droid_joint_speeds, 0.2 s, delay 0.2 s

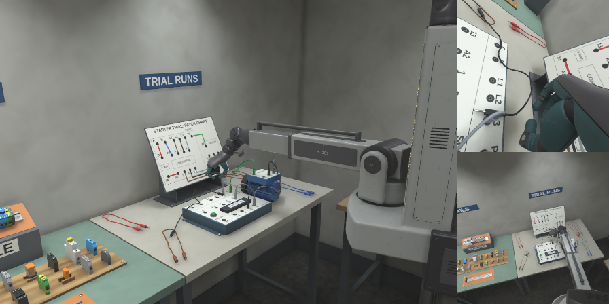R joints 23 87 201 30 -66 -72, 763 -214 110, 6 -13 -99, 77 63 -4, 2, tips 17 33 104, 19 63 105, 6 36 86, -8 32 78, -18 32 70. Torso joints 704. Base. Camera 34 1213 667, 41 -88 -26, -91 -42 -1

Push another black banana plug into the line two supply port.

[0.04, -0.12, 0.084, 0.11, -0.24, -0.23, 0.98, 0.000, 0.000, 0.000, 0.000, 0.000, 0.000, 0.000, 0.000, 0.000, 0.000, 0.000, 0.000, 0.000, 0.000, 0.000, 0.000, 0.000, 0.000, 0.00]
